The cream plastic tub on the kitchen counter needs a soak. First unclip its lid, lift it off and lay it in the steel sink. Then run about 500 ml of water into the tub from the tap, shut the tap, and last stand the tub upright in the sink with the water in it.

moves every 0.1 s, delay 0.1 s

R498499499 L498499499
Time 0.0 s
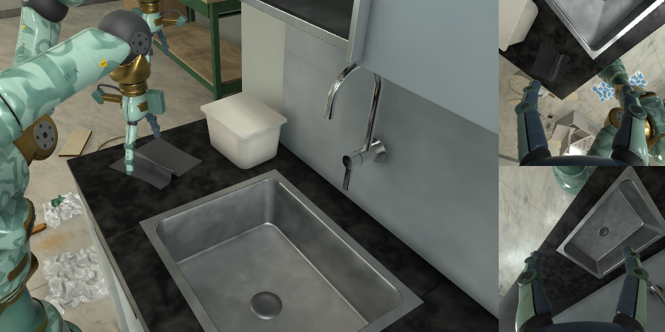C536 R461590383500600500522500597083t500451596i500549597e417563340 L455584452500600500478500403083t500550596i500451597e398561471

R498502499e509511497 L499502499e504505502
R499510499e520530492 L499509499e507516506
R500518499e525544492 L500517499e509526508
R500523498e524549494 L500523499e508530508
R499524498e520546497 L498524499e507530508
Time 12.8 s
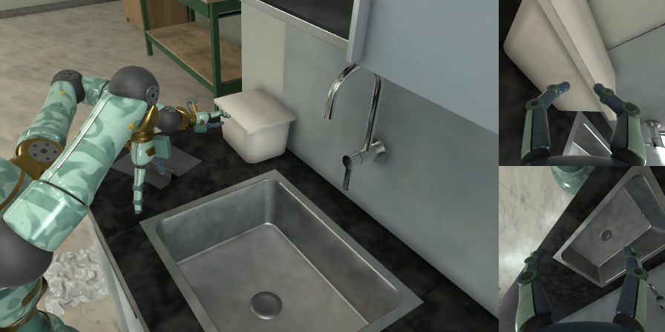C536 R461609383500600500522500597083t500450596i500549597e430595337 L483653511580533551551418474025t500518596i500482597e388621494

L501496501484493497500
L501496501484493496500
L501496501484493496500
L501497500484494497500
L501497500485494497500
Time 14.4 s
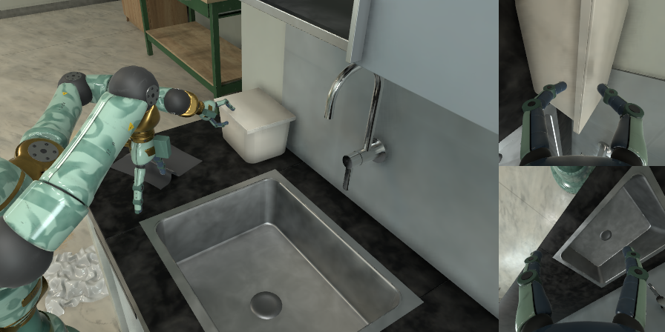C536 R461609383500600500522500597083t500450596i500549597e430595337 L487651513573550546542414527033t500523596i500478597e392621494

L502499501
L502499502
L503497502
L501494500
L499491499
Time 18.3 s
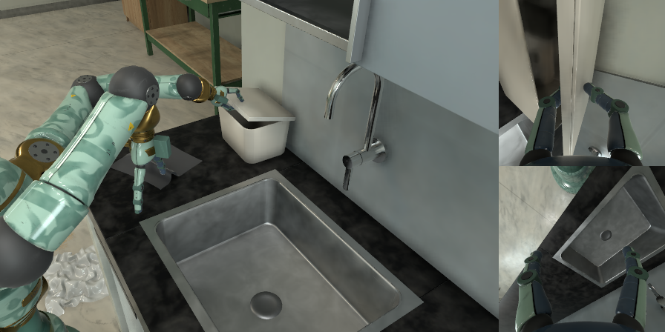C536 R461609383500600500522500597083t500450596i500549597e430595336 L494643518573550546542413527001t500506597i500495598e399623494

Lt500496498i500508496
Lt500489493i500518488
Lt500482488i500527480
Lt500482487i500527479
Lt500483489
Li500526480
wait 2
L499495499
L499491499
L497485498
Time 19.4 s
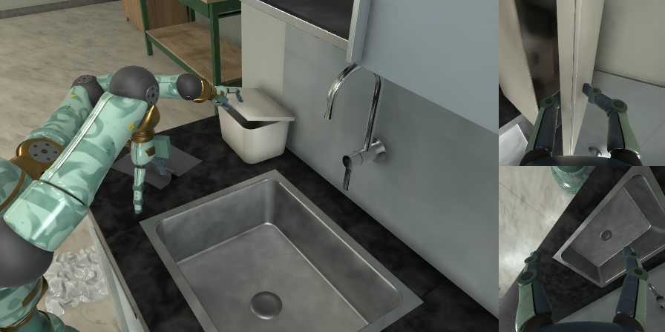C536 R461609383500600500522500597083t500450596i500549597e430595336 L494642518573550546542414527000t500504595i500496596e399623494

L496479497
L492474495e499501500
L488471492e496500500
L482472488e490499501
L477476485e485497501
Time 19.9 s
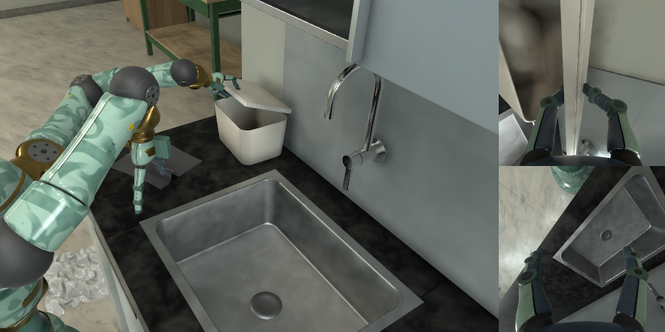C536 R461609383500600500522500597083t500450596i500549597e430595336 L491630515573550546543414527000t500504595i500496596e396623494

L478483487e485495500
L483490490e488496499
L491495494
hold
hold
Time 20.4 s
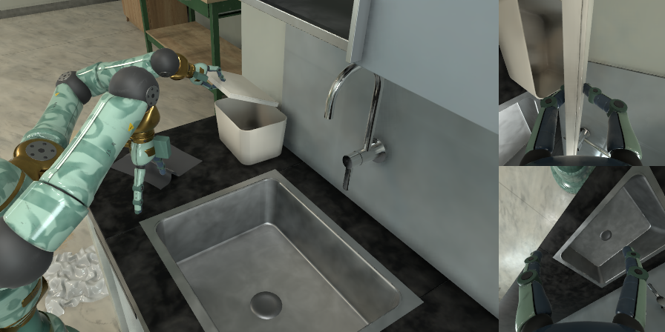C536 R461609383500600500522500597083t500450596i500549597e430595337 L483623510573550546542414527000t500504595i500496596e391621494

hold
Le505507501
Le507515502
Le509517502
Le508517502
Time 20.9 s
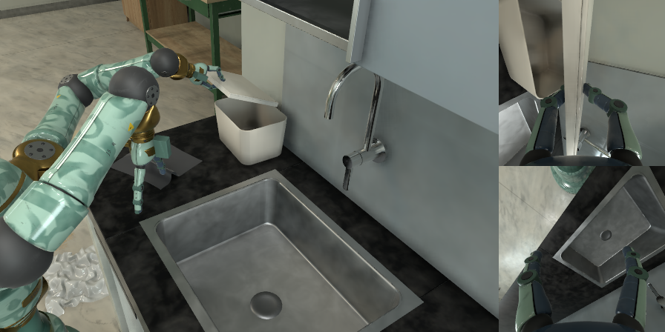C536 R461609383500600500522500597083t500450596i500549597e430595337 L483623510573550546543414527000t500504595i500496596e393626495

Le509514501
Le507513501
Le507513501
Le507510501
Re500500502 Le507510499
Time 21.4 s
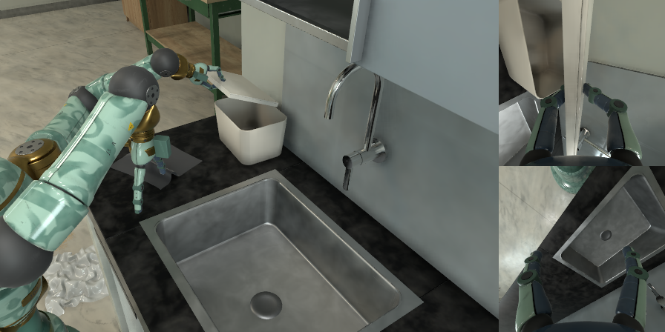C536 R461609383500600500522500597083t500450596i500549597e430595336 L483623510573550546542413527000t500504595i500496596e396633495

Re500499502 Le507511499
Le508510498
Le506508499
Le507508498
L496499494
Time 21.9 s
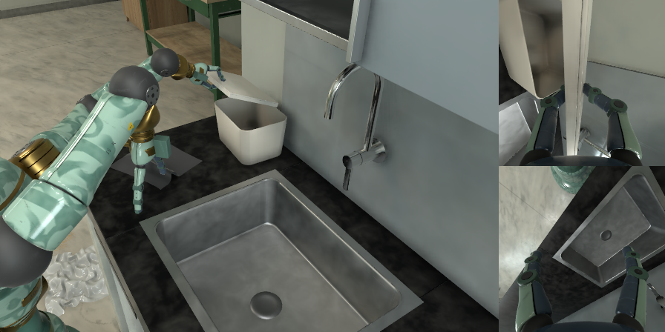C536 R461609383500600500522500597083t500450596i500549597e430595336 L483623510573550546543414527000t500504595i500496596e400638494

L493499486
L488499475
L483498463500499500500
L484501458499496500500
L490504459498492500500
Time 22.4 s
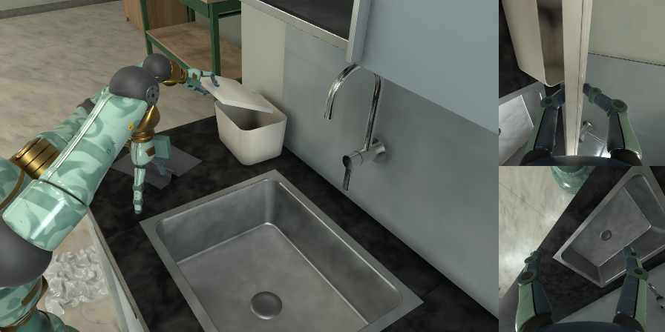C536 R461609383500600500522500597083t500450596i500549597e430595336 L477623497572550548542414527000t500504595i500496596e398639494

L496506462498489501500
L500508464498486501500
L503509465497484501500
L505510466496484501500
L506511468496485501500
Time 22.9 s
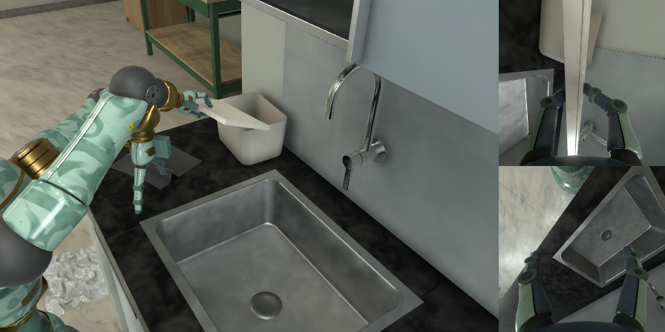C536 R461609383500600500522500597083t500450596i500549597e430595336 L477628477558554561535416541000t500504595i500496596e413628492

L505509472497486501500e530477486
L504507476497487501500e521462484
L504507476497486501500e520455479
L504509472497483501500e526458471
L506512468497482501500e531468466
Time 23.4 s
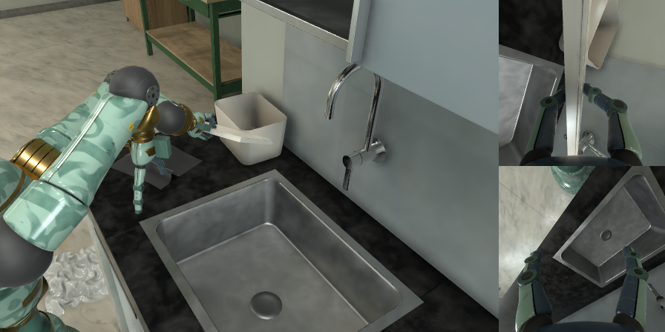C536 R461609383500600500522500597083t500450596i500549597e430595337 L480634463538559571524419554000t500504595i500496596e427609481

L507512467496482501500e531476463
L506511468496482501500e529484463
L506511468496483501500e528490462
L506511467496483501500e526495462
L506511467496482501500e524499462
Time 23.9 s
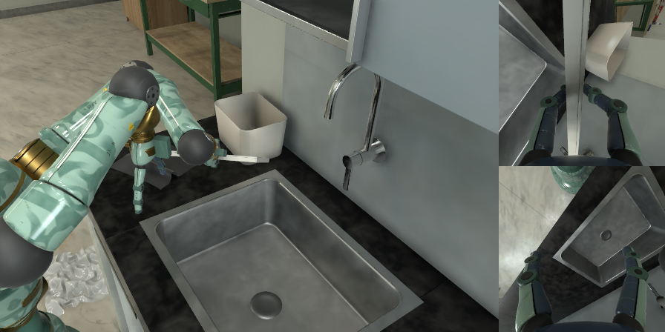C536 R461609383500600500522500597083t500450596i500549597e430595337 L484640445512564576505423564000t500504595i500496596e443601460

L506512469496483501500e521503464
L506513470497484501500e519506464
L505516473497485501500
L505521477497487500500
L504527483498489500500
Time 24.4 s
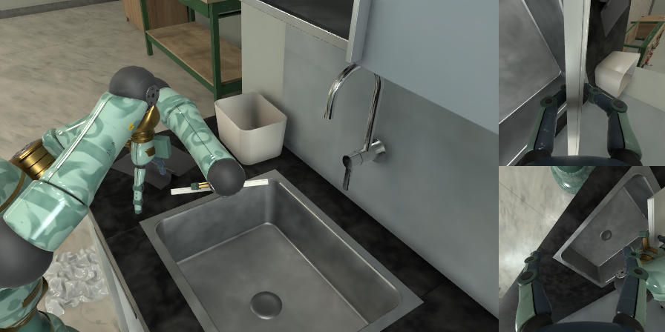C536 R461609383500600500522500597083t500450596i500549597e430595337 L487649429487569571486427567000t500504595i500496596e452605443

L502531487498492501500
L501537492499494500500
L501543497499496500500
L500547501e508524490
L499549503e507529494
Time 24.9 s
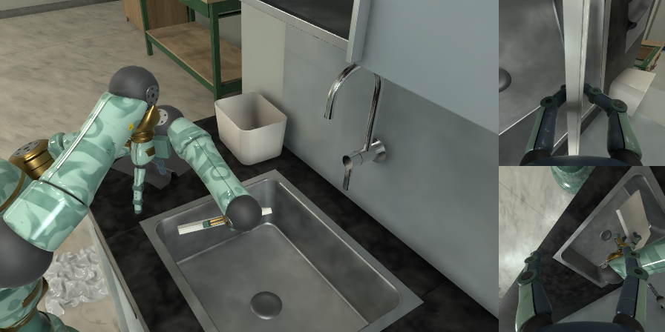C536 R461609383500600500522500597083t500450596i500549597e430594337 L489670424477571567478429567000t500504595i500496596e458618437

L499549504e506533494
L499549505
L499542504
L498533504
L498525501
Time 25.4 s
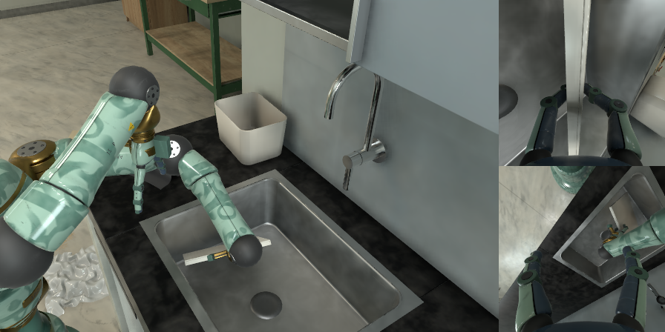C536 R461609383500600500522500597083t500450596i500549597e430595337 L489696427478571567478429567000t500504595i500496596e459633435

L500519495
L501516491
L502515490
L502514490
L501514490
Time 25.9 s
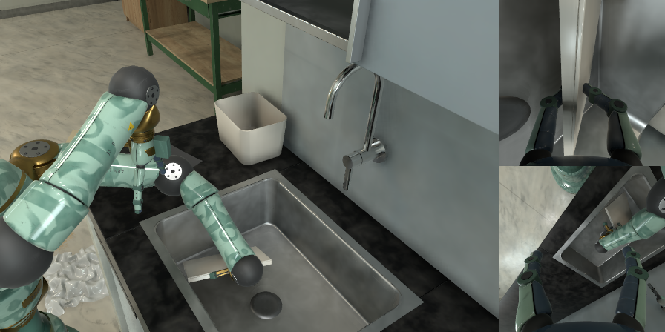C536 R461609383500600500522500597083t500450596i500549597e430595337 L491707424478571567478429567000t500504595i500496596e459642428

L500511493
L500507495
L499504497i500524483
hold
L499500500
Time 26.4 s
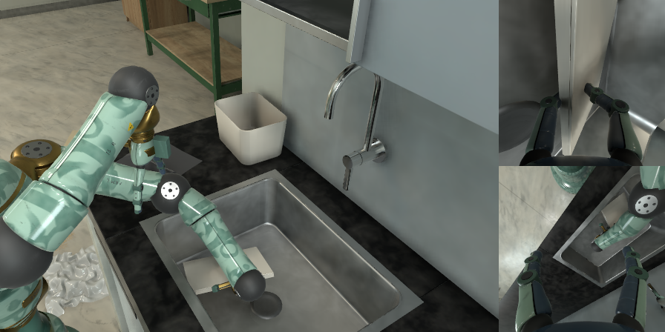C536 R461609383500600500522500597083t500450596i500549597e430595337 L491711421477570568478428566000t500506595i500497595e458646423

hold
Lt500482490i500522486
L499502500498500499500t500492496i500511495
L499504500497500499500t500501500i500499500
L498506500495500498500t500502500i500498500
L498508501494500498500t500503500i500496500
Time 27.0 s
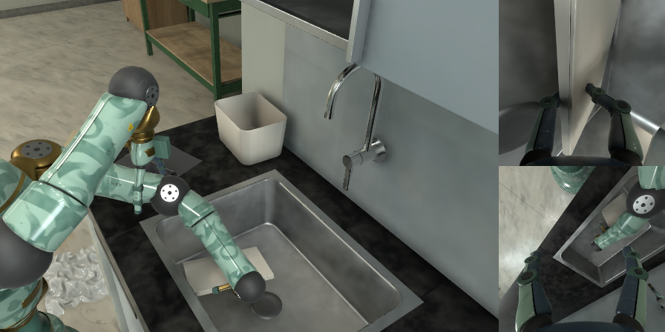C536 R461609383500600500522500597083t500450596i500549597e430595337 L491713420478572566477430568005t500509596i500493596e458647424

L499508501493500498500t500512501i500487500
L499507500492500497500t500523500i500476499
L499506499491500497500t500525499i500475498
L499504499490500496500t500510500i500487500
L499503498489500496500t500499500i500497500
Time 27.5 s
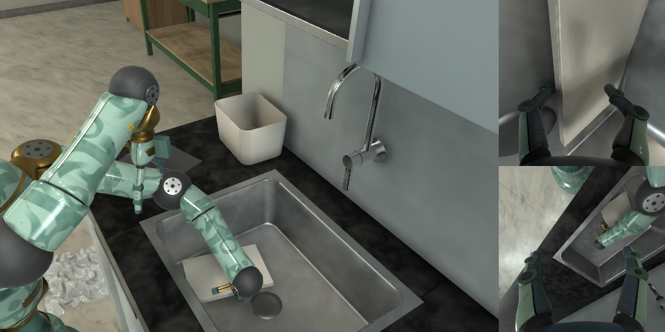C536 R461609383500600500522500597083t500450596i500549597e430595337 L492718420482582555474443578054t500534596i500469596e458646430

L499502497489500497500i500503501
L501501493493500498500
L502500489497500498500
L502500488
L502499489500500500500
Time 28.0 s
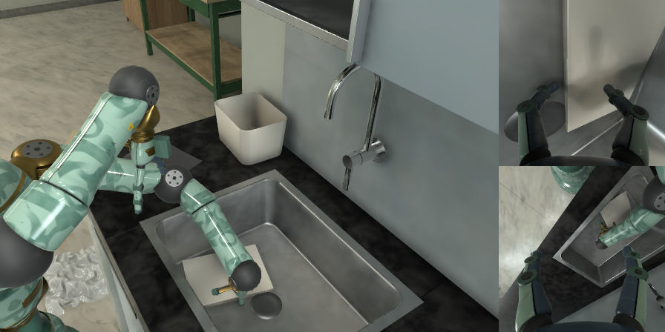C536 R461609383500600500522500597083t500450596i500549597e430595337 L493719416486588545472453584046t500529596i500472597e458646431

L501499493
L499499497
hold
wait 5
L498499501
hold
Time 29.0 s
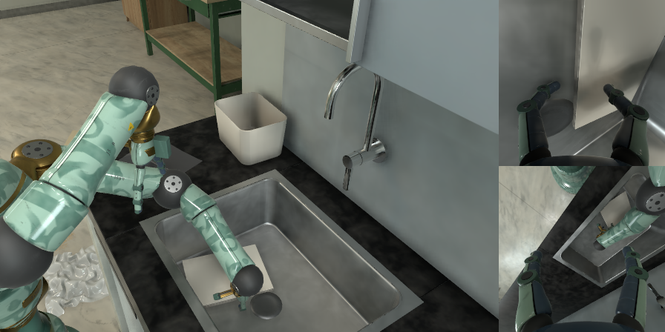C536 R461609383500600500522500597083t500450596i500549597e430595337 L494719414485588545472453584046t500529596i500472597e458647429

hold
L499490498i500502500
L500479496t500497500i500503500
L501465494t500499500i500504500
L501453493t500489499i500517497
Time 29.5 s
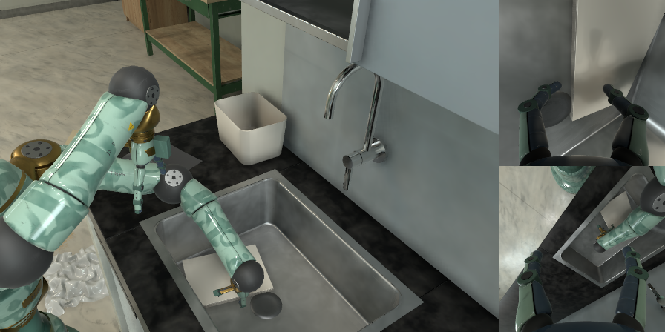C536 R461609383500600500522500597083t500450596i500549597e430595337 L494711413485588545472453584042t500527596i500474597e459642431

L501448492t500495500i500507499
L501447492t500500501i500497500
L501447492t500504500e499470499
L500447493t500503500
L500449494500499500500
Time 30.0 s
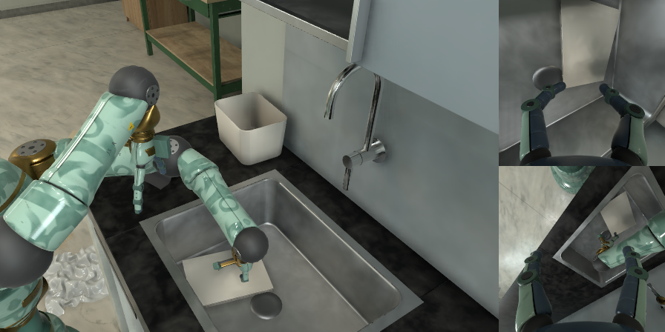C536 R461609383500600500522500597083t500450596i500549597e430594337 L495682409486588545472453584038t500525596i500476597e459625433

L500453497499498499500
L499460502499496497500
L498468507498493495500
L496475512498491493500
L495481516497489491500
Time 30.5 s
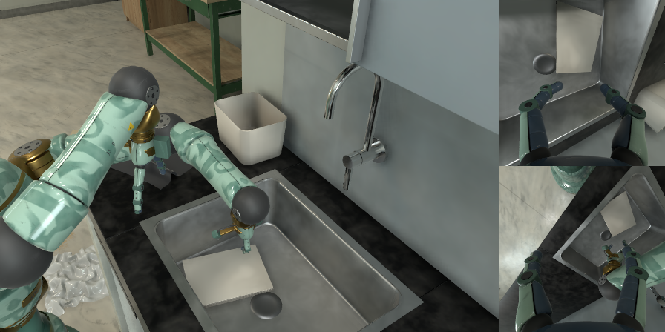C536 R461609383500600500522500597083t500450596i500549597e430594337 L495662411488590541461458582039t500525596i500475597e457616439

L495486520496487490500e492490524
L495490522496487490500
L495491523496486490500
L495491524496486489500
L494491523496486489500
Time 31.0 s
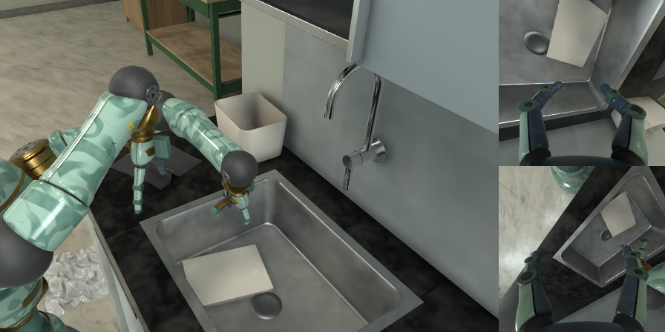C536 R461609383500600500522500597083t500450596i500549597e430595337 L493656423497595532434474571039t500525596i500475597e451612455

L494492523496486489500
L494492523496486489500
L494491523496486489500
L494491523496486490500
L494491523496486490500
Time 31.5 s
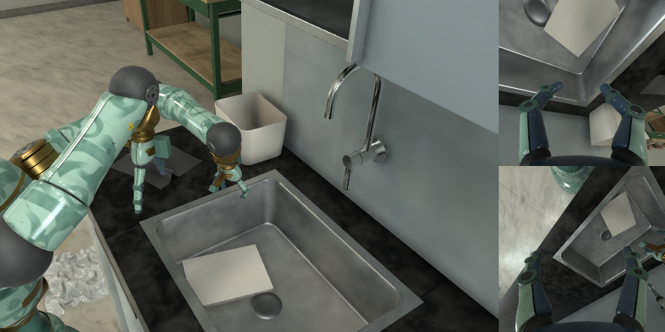C536 R461609383500600500522500597083t500450596i500549597e430595337 L491652436509597525414495551039t500525596i500475597e441613470

L495492523496486489500e483503519
L495492523496486489500e482503518
L494491522496485489500
L494491522496486489500
L494492523496486489500
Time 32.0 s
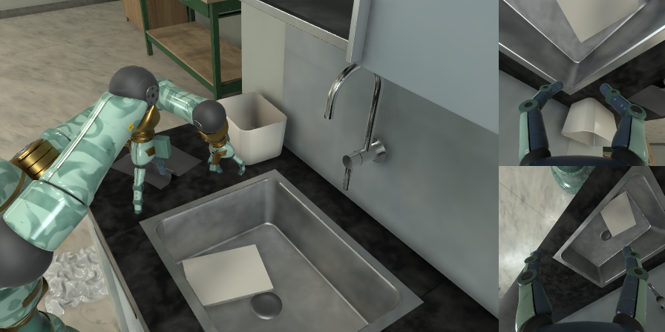C536 R461609383500600500522500597083t500450596i500549597e430595337 L489648449523595521405517526039t500525596i500475597e431616480

L494492523496486490500
L494491523496486490500
L494492523496486489500
L495492522496486489500
L495492522496486489500
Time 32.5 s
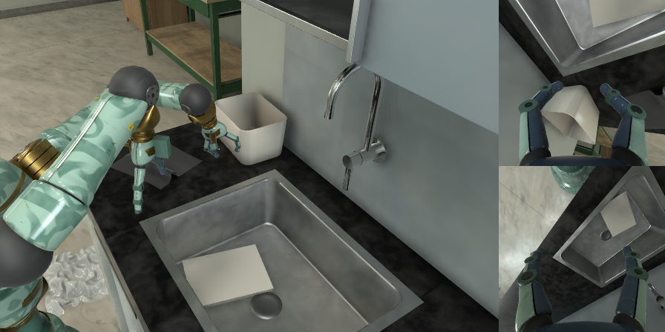C536 R461609383500600500522500597083t500450596i500549597e430595337 L487644462536591521407537497039t500525596i500475597e421623488

L494492523497486489500
L494492523497486489500
L494492524496487490500
L494493526496488491500
L494495529497489492500
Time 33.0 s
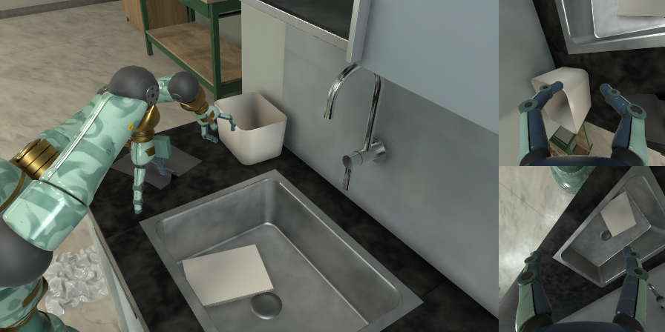C536 R461609383500600500522500597083t500450596i500549597e430595337 L485640476547584526420553472039t500525596i500475597e413630492

L493496532498491493500
L493499537498493495500
L493501542499495496500
L492503546
L492504546e492512500
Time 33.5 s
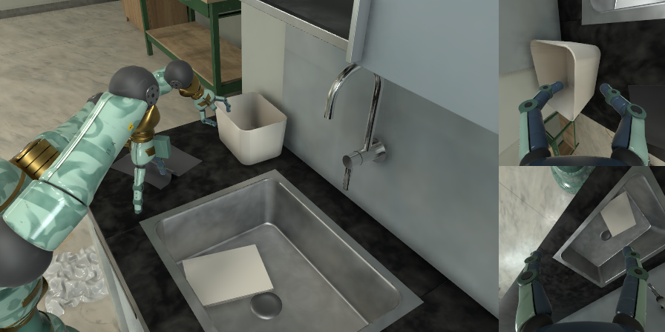C536 R461609383500600500522500597083t500450596i500549597e430595337 L481641498551581529429559461039t500525596i500475597e404636494

L493503536
L495502523
L497501511
hold
hold
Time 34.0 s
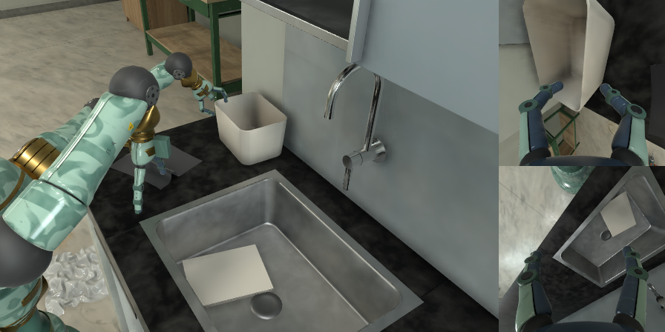C536 R461609383500600500522500597083t500450596i500549597e430595336 L480642510551581529429559461039t500525596i500475597e403639494

hold
hold
hold
L499498498
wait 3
L501506501
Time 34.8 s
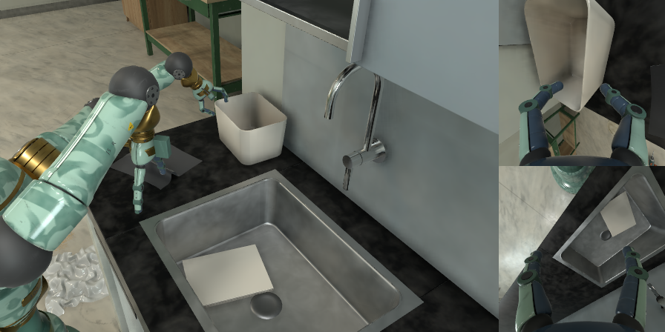C536 R461609383500600500522500597083t500450596i500549597e430595336 L480642510551581529429559461039t500525596i500475597e403639494

L504514503500499500500
L507524505
L509530506500499500500
L507527505
L503520502
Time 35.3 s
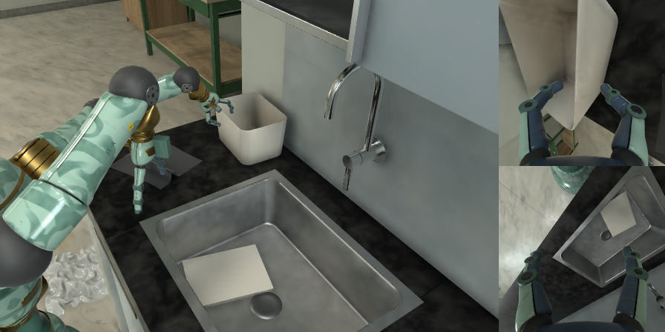C536 R461609383500600500522500597083t500450596i500549597e430595336 L484655513551581530430559460039t500525596i500475597e402640494

L501514500
L500508500
L499503500
hold
hold
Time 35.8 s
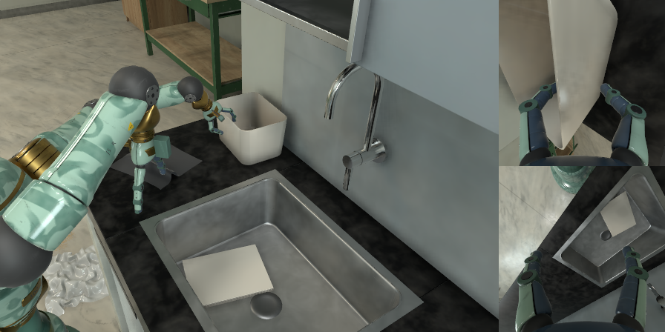C536 R461609383500600500522500597083t500450596i500549597e430595336 L485659513551581530429559460039t500525596i500475597e402640494

Lt500495500i500505500
hold
Lt500495500i500505500
Lt500495500i500505500
Lt500495500i500505500
Lt500495500i500505500
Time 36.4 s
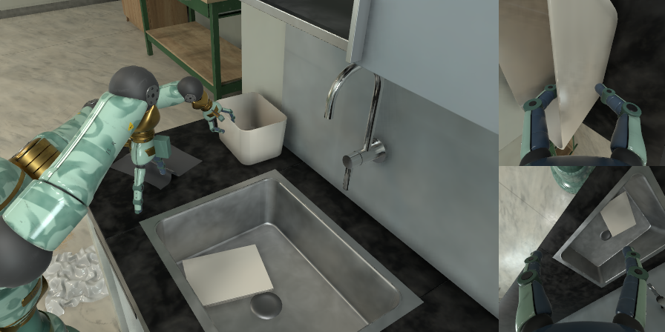C536 R461609383500600500522500597083t500450596i500549597e430595336 L485659513551581530430559460025t500518596i500482597e402640494

Lt500495500i500505500
Lt500495500i500505500
Lt500495500i500505500
Lt500495500i500505500
Lt500495500i500505500
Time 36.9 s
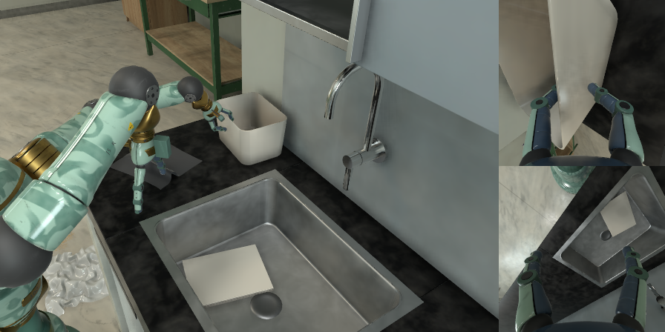C536 R461609383500600500522500597083t500450596i500549597e430595336 L485659513551581530430559460010t500510596i500489597e402640494

Lt500495500i500505500
Lt500495500i500505500
Lt500495500i500503500
Lt500498499i500505498
Lt500494496i500512494
Lt500490493i500518490
hold
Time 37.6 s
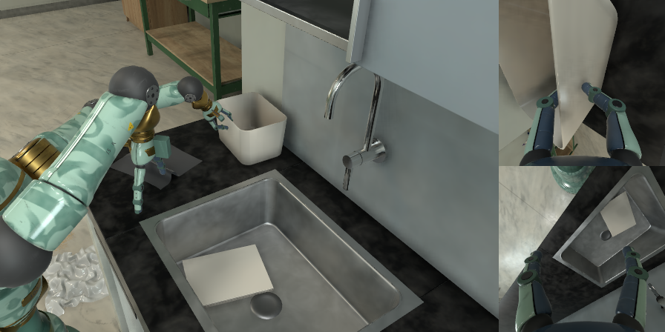C536 R461609383500600500522500597083t500450596i500549597e430595336 L485659513551581530429559460000t500504595i500494596e402640494

Lt500490495
hold
L496493497
L493487495
L491480492
L490475488
L494478479500499499500e504498500
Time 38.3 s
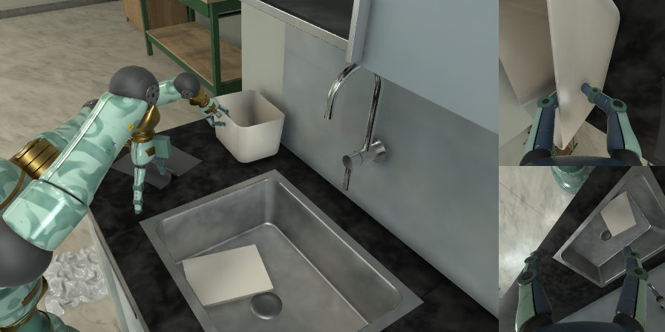C536 R461609383500600500522500597083t500450596i500549597e430595336 L482653511551581529429559460000t500504595i500494596e401640494

L501484469e509497499
L509490460500499500500
L515494453
L516498450
L516498450499500500500
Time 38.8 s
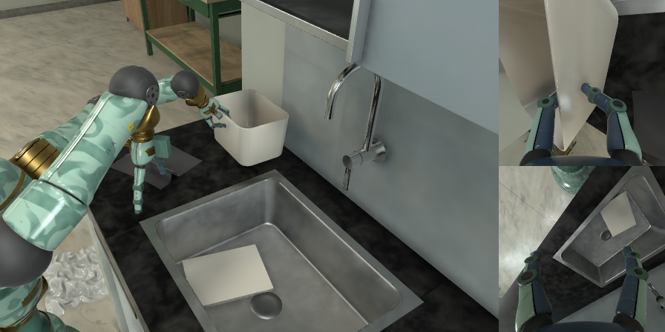C536 R461609383500600500522500597083t500450596i500549597e430595336 L487647491550581530430559459000t500504595i500494596e409634493

L516497451499499501500
L517497451
L517497450
L516497450e533474479
L516497451500499500500
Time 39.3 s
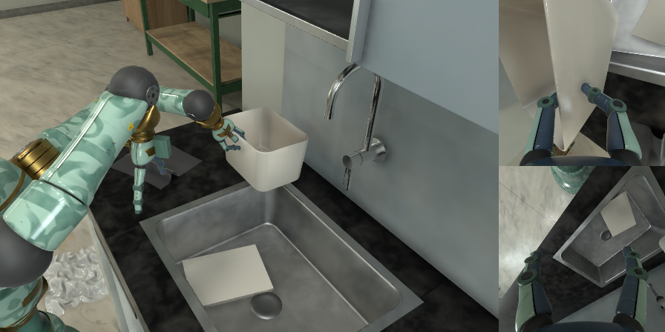C536 R461609383500600500522500597083t500450596i500549597e430595336 L497647464549582530430557458000t500504595i500494596e426620485

L516497451
L516498451499500500500
L516497451499500500500
L517499451500499500500e530486460
L518501452e528489457
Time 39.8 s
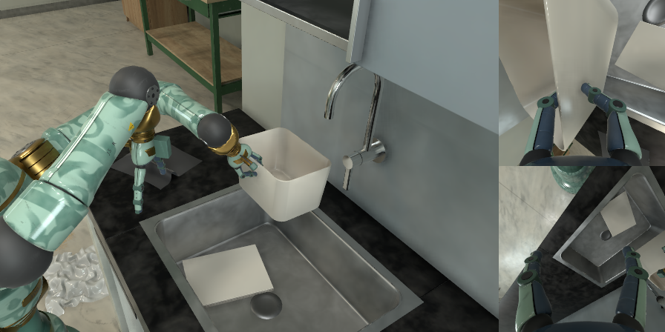C536 R461609383500600500522500597083t500450596i500549597e430595336 L506646437548583530430556456000t500504595i500494596e443611467

L519503453e525494456
L519505454500500500500
L520508454
L521510455
L520513458
